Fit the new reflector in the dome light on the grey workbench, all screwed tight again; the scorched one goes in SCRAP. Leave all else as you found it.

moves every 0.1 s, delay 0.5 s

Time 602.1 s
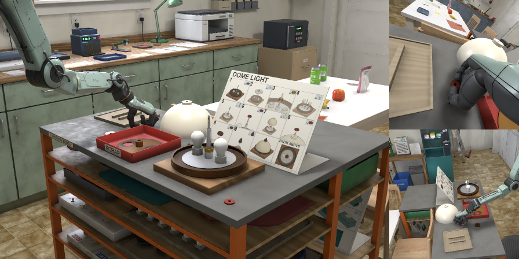C518 R445648713495598517596500529010t522536628i523577630m508552577r486550570e380568618

R523479461500501500500
R525484458
R525486457
R525486457
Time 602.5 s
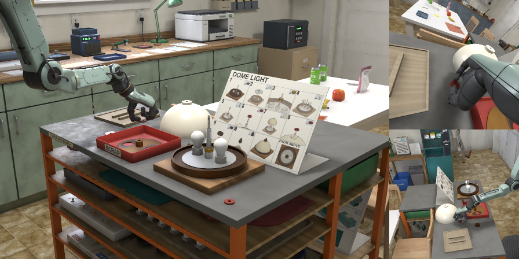C518 R448633708495598517596500529010t522536628i524577630m508554576r486552567e378570612

R525486458499501500500
R524487458
R525486458
R525486457
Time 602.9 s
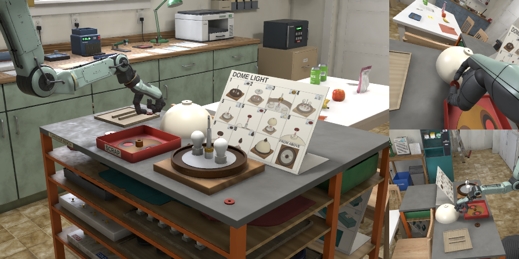C518 R458625690495598518596500528010t522537628i524577630m508554576r486552567e376572602

R524486457
R524487458499501500500
R525486458
R525486458
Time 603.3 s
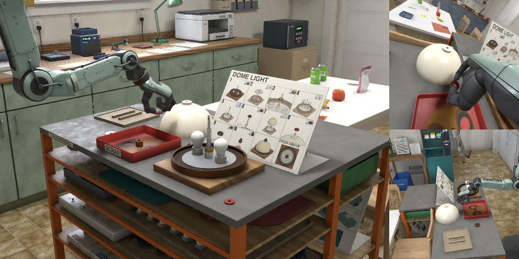C518 R468620673495598517596500528010t522537628i524577630m508554576r486552567e376573597

R525486458
R525486458
R524486457500501500500
R524486457
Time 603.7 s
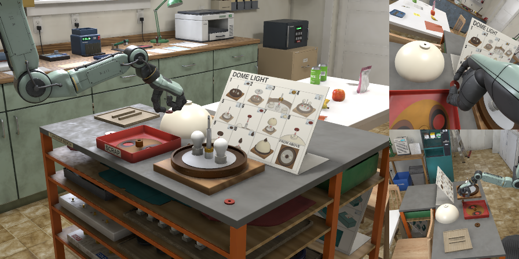C518 R479613654495598517596500527010t522537628i524577630m508554576r486552567e378573594

R524486458499501500500
R525486458
R525486458
R524486458
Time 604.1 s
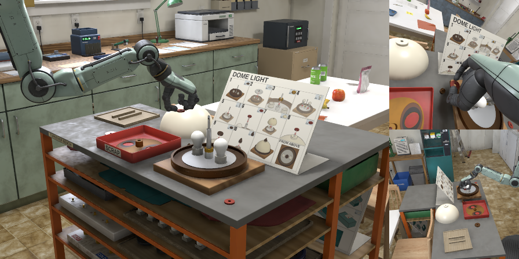C518 R490607635495598517596500527010t522537628i524577630m508554576r486552567e385572592

R522488460500501500500
R517496470
R511504482499501500500
R505504493
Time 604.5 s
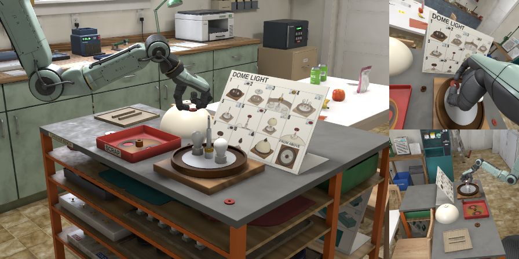C518 R501601616495598517597500526010t522537628i524577630m508554576r486552567e395569588

R501501499
hold
hold
hold
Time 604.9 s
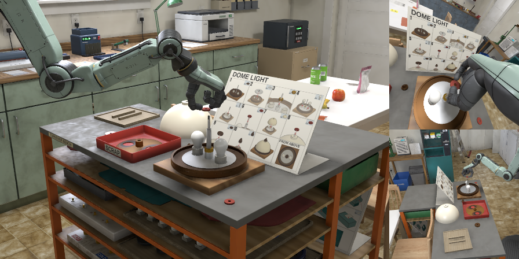C518 R510598600495598517597501525010t522537628i524577630m508554576r486552567e403566584

hold
R500500500
hold
hold
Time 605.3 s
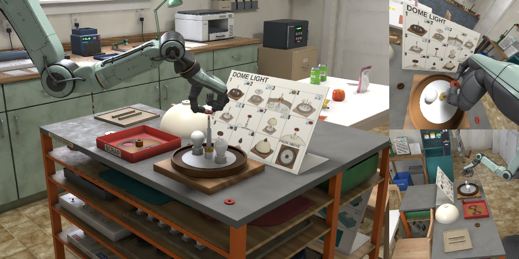C518 R511598599495598517597500525010t522537628i524577630m508554576r486552567e403566584

R500501500
R500503500
R500505501
R500505501
R500505500
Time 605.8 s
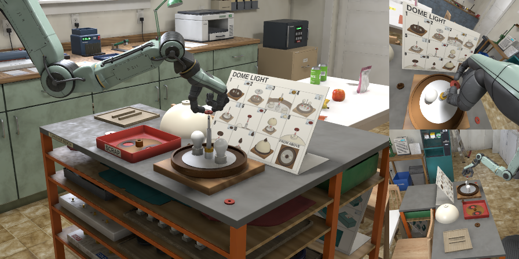C518 R511598599495598517597500525010t522537628i524577630m508554576r486552567e403566584

R500505500
R499506500
R499506500
R500506500
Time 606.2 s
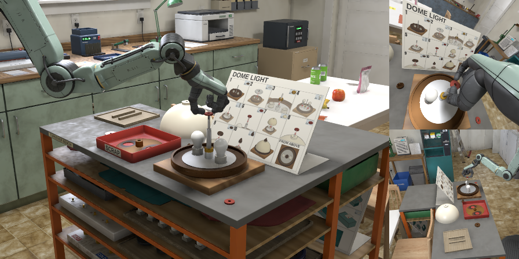C518 R511601600495598517597500525010t522537628i524577630m508554576r486552567e402567584

R500505500
R500505500
R500505500t503509497i501492497
R500505500t502506498i500495498
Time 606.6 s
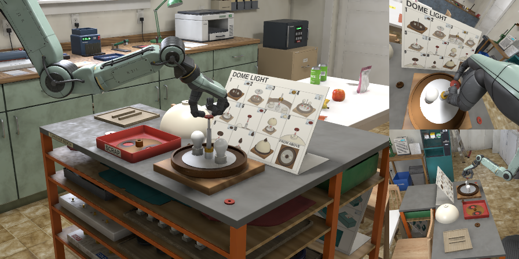C518 R511603600495598517597500525010t522537628i524577630m508554576r486552567e402567584

R499505500t502504498i500496498
R499506500
R499506500
R500506500
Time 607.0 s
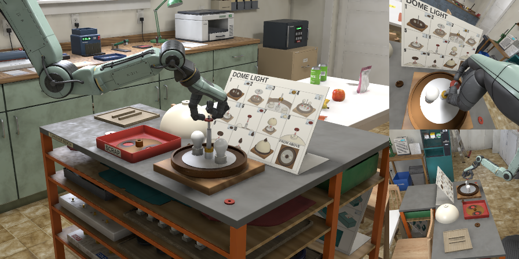C518 R511605599495598517597500525010t523537628i524577630m508554576r486552567e401567584

R500506500t500505498i501494498
R500505500t500504499i501495499
R499505500i501495498
R499505500
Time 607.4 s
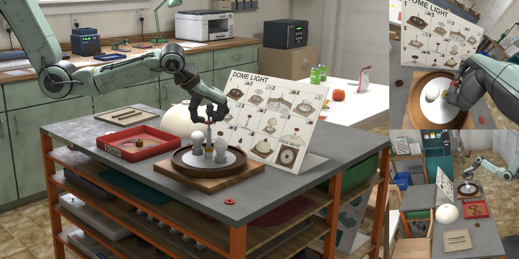C518 R511608599495598517597500525010t524537628i523578630m508554576r486552567e401567584

R499506500
R500505500t500506498i500494498
Rt500507497i501493497
R499501500t500508497i501492497
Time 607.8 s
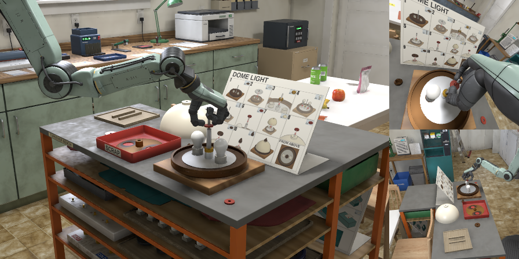C518 R511610599495598517597500525010t524536629i524577631m508554576r486552567e400567584

Rt501509496i502491496
Rt501510496i502489496
Rt501505498i501495498
Rt499500500i499500500
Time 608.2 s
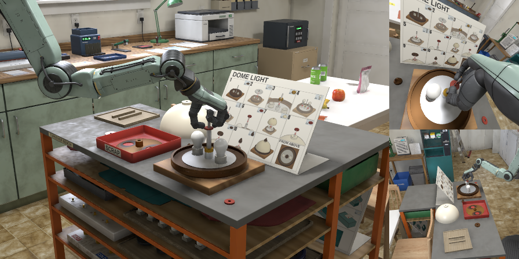C518 R511611599495598517597500525011t524536629i523577630m508554576r486552567e400567584

Rt500499500i500501500
Ri500501500
Rt500498500i500501500
Rt500498500i499502500
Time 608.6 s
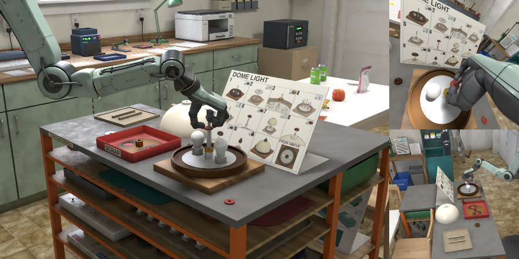C518 R511611599496598517597500525011t524536629i524578630m508554576r486552567e400567584

Rt500494501i499506500m500500501r500500501
Rt500493500i499508500m500499506r500498505
Rt499493501i499505500m500498509r500498506
Rt499496500i500502500m500498509r500499506
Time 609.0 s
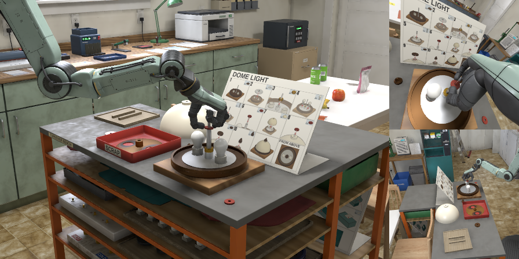C518 R510612599495598517597500525013t523535629i523579630m508554576r486552567e400567585

Rm500500507r500499507
Rm500500505r500499506
Rr500498505
hold
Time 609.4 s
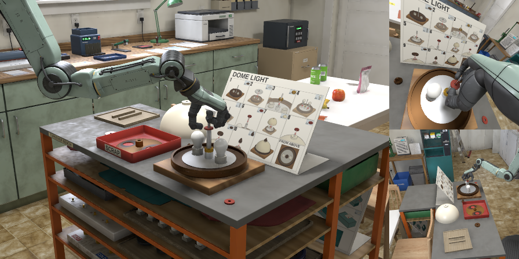C518 R510612599495598517597500525023t523528629i522586630m508552583r486550572e400567584

hold
R500484501t500497500i500503500
R499469505t499493504i499506504m500500501
R497466519499500500500
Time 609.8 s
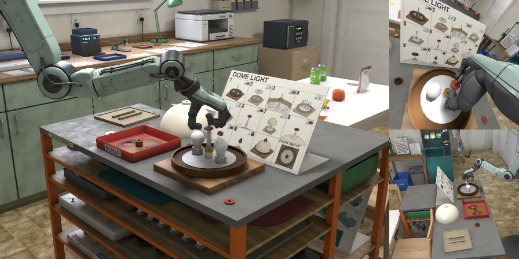C518 R510612599495598517597500525023t522527629i522586630m508552589r487549579e400567584

R494471534498500500500t499496503
R492485545498500500500
R491499551498500500500
R491505554498500499500
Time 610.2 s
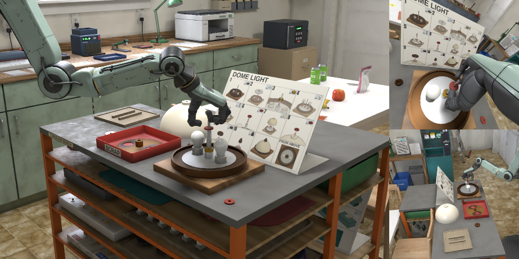C518 R510605600496598517597500525027t522524630i522589631m508552589r487548579e401567585

R491506553498500499500
R491506552498500499500
R490506553498500500500
R490506553498500500500
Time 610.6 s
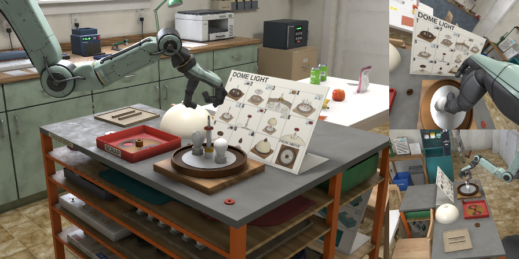C518 R507598622496599513597500524033t521520633i521592634m508552590r487548579e400568591

R491505553498500499500
R491506553498500499500
R491506552498500499500
R491505552498500499500
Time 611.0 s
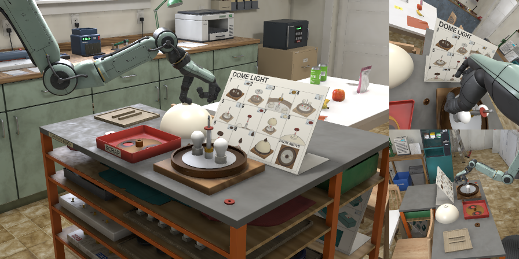C518 R502601645497600509597501524033t521520633i521592634m508552590r487548579e398568599

R490505553
R490506553499500499500
R491506553498501499500
R491505552498501499500
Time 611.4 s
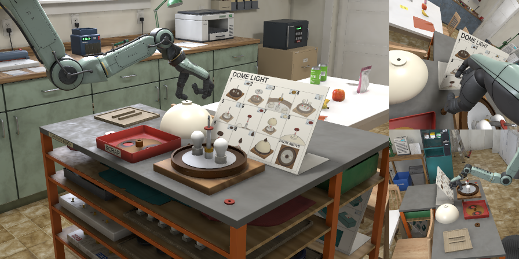C518 R499603666498600506597500523033t521520633i521592634m508552590r487548579e399565609

R491506549498500499500
R493511536
R496514521
R499509508
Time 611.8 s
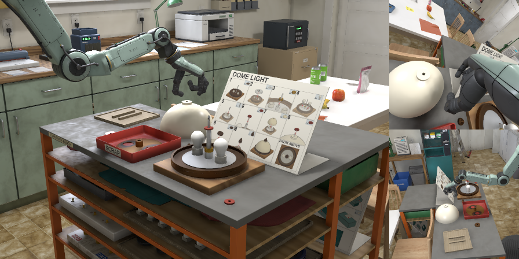C518 R494606690499600502597500523033t521520633i521592634m508552590r487548579e402560621

R500503501500500500500
R500500499
hold
hold
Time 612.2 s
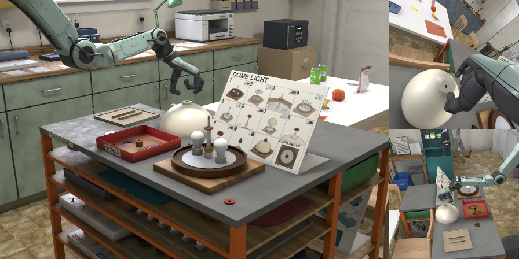C518 R491611707500600500597500523033t521520633i521592634m508552590r487548579e404554632

hold
hold
R500508499
R501517500
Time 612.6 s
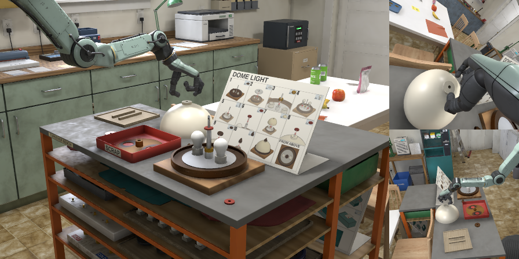C518 R491612707500600500597500522033t521520633i521592634m508552590r487548579e405554632

R501519500
R500515500t501502496i500498497
R500510500t501505496i501495496
R500505500t500505499i500496499m500500499r500500499
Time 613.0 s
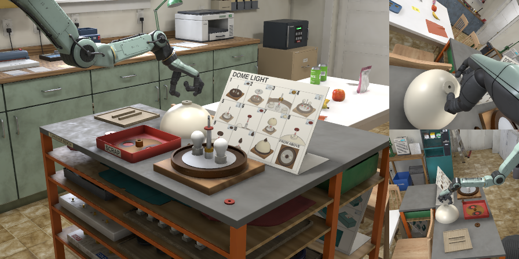C518 R491614706499600500597501522033t521520633i521592634m508552590r487548579e405554632

Rt500500499i500500498m500501500r500500501
Rt499499501i500498499
Rt500504500i501493497m500500498r500501498
Rt500500499i500498500m499500500r500501500
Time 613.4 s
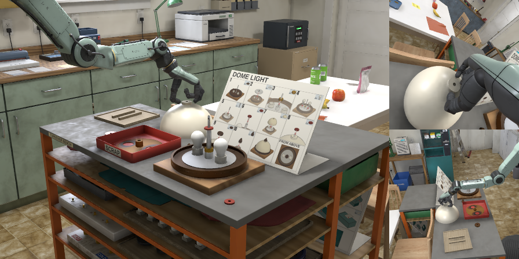C518 R492620707499600500597501522030t522522630i522590632m508552590r487548579e405554633

Rt501503498i500497500
Rt501502498i500498500m500500501
Rt501510497i501491497m500500498r500500498
Rt501515496i502486495m501500496r500500496
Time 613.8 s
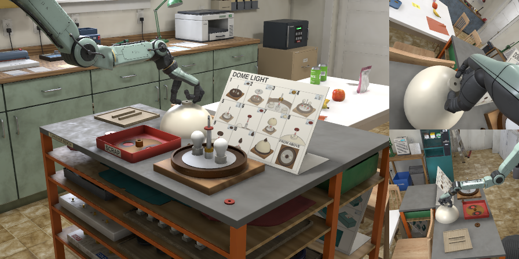C518 R492620707500600500597500522027t521524630i522586630m508553589r486548580e405554633

Rt502516495i503484493
Rt502517495i503484494m500500496r500500497
Rm500500496r500500497
Rm500500496r500500497
R500500500t501516495m500500496r500500497
R500499500m500500496r500501497
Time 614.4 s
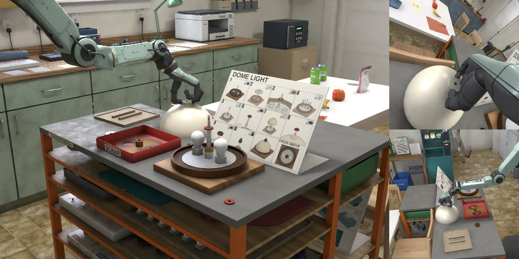C518 R492620707500600500597500522021t522528628i523583630m508553586r487549576e405554633

R500493500
R500486500i502483493m500500497r500501497
R500481500
R500477499m500501498r500501497
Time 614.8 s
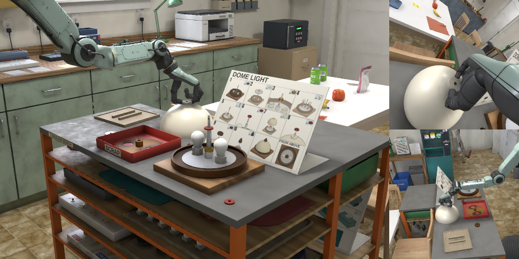C518 R492620707500600500597500523020t522529629i523583630m508553581r487549573e405554633

R500471500
R500465500
R499461496500500500500
R498460490
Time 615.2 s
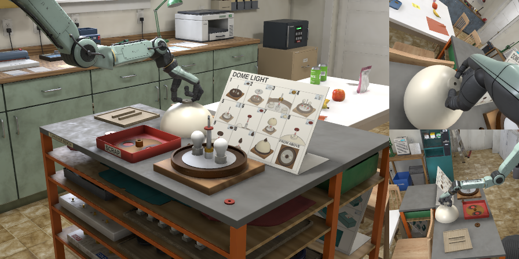C518 R492616707500600500597500522020t522529629i523583630m508553577r486550569e405554632

R496465479
R493472470500501500500
R492479464500502500500
R492483461499502501500
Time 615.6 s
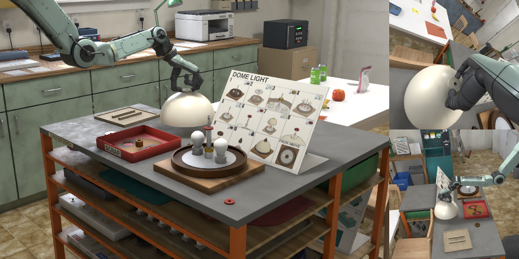C518 R491603706500600500597500522021t522529629i523583631m508554576r486551568e404554632

R491486460
R492486460499501501500
R492486460500502501500
R493486460
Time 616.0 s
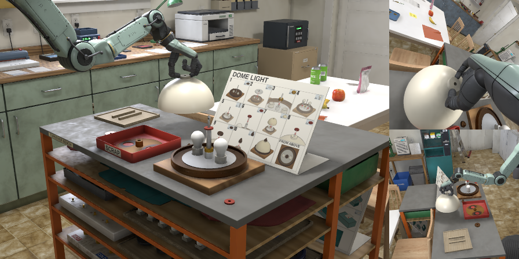C518 R489588694501600501598499521021t522529629i523583631m508554576r486551568e402559625

R495486460499502500500
R497486460
R500485460499501501500
R502485459499502501500
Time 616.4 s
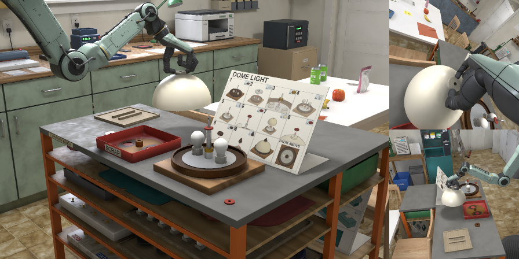C518 R485582676500600501598499519021t522529629i523583631m508554576r486551568e397564616

R505485459
R507485460499502501500
R510485461
R513484462500502500500
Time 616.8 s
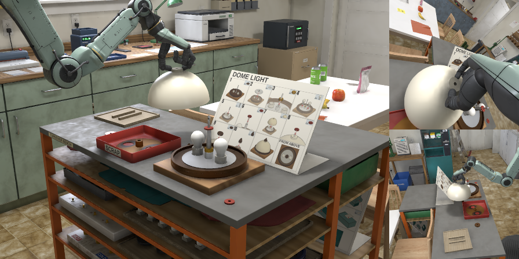C518 R484576659500600501599499517021t522529629i523583631m508554576r486551568e395567609

R515485463
R517485464499501500500
R519485465499502500500
R521485466
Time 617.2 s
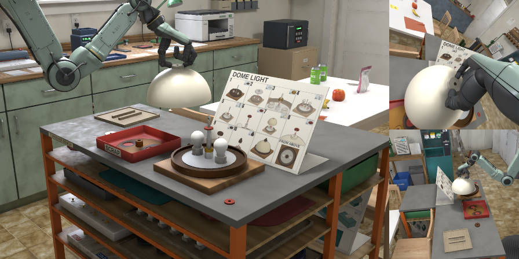C518 R486570643500600500599500514021t522529629i523583631m508554576r486551568e398567604

R521486466500502500500
R521487465
R521493465499502500500
R521501466499502500500
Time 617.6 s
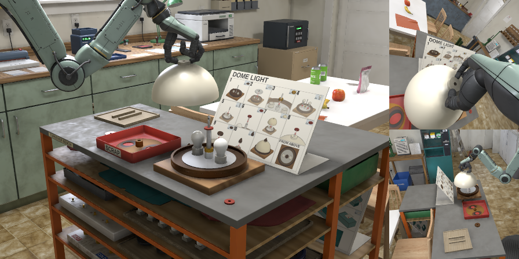C518 R493564626500600500599500512021t522529629i523583631m508554576r486551568e405565599

R518514471
R514527478500501499500
R508536486
R503540494
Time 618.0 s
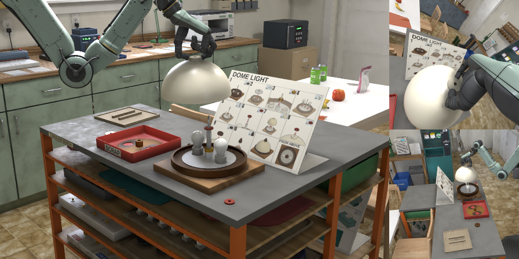C518 R503558611499600500600500510021t522529629i523583631m508554576r486551568e414561594

R500542499
R499541501
R499539501
R499536501
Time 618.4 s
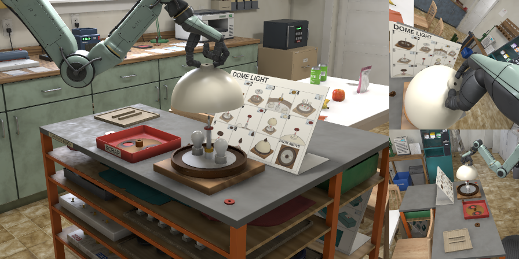C518 R511567599499600500600501508021t522529629i523583631m508554576r486551568e412562589

R499528501
R499520502
R499510502
hold
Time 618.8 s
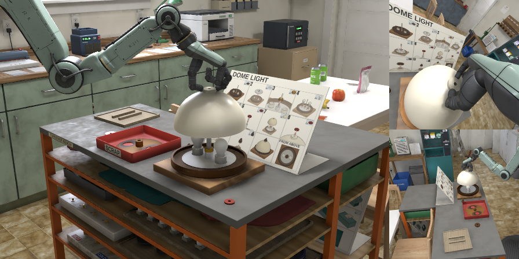C518 R511585598499600500600501508021t522529629i523583631m508554576r486551568e404566589

hold
hold
hold
hold
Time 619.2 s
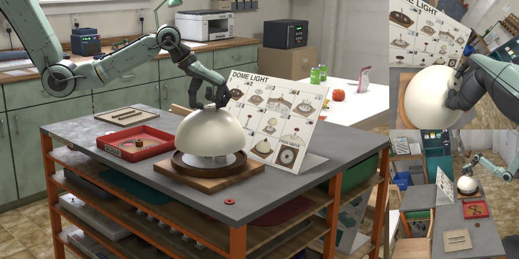C518 R511597598500600500600500508021t522529629i523583631m508554576r486551568e400567589

hold
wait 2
R499498499
hold
hold
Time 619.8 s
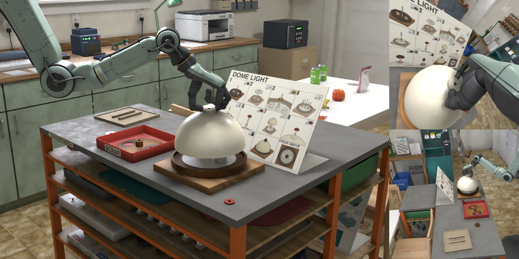C518 R511597599500600500600500508021t522529629i523583631m508554576r486551568e400567589

hold
R500500501
R500502501500500501500
R500504500
R500504500500500501500
R499504500
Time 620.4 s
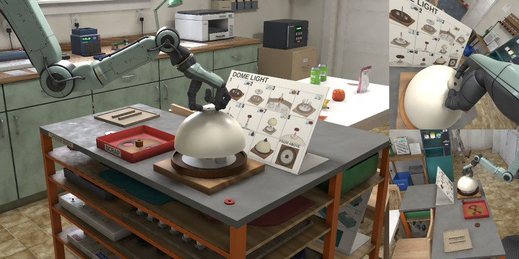C518 R511597598500600500600500508021t522529629i523583631m508554576r486551568e400567589

R500504500
R500504500499500501500
R500504500
R500504501
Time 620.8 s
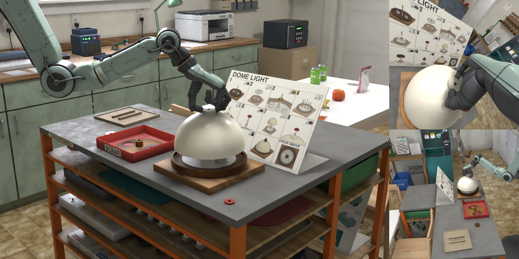C518 R511599598499600500600501508021t522529629i523583631m508554576r486551568e400567589

R500504500
R500503500
R499504500
R499504500
